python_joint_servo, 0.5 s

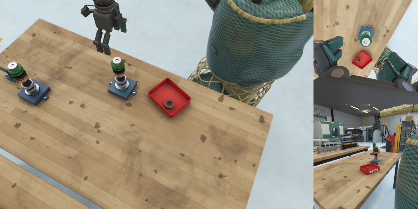R joints 143 19 57 89 139 84 99, 701 0 322, 0 0 -100, -73 -69 0, 112. Torso joints 398. Camera 805 639 966, -20 -44 -87, -92 39 1
arm.servo_j([2.493, 0.340, 0.998, 1.559, 2.426, 1.473, 1.725])
arm.gripper.move(0.112)
torso.move(0.398)

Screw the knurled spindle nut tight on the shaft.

finish()
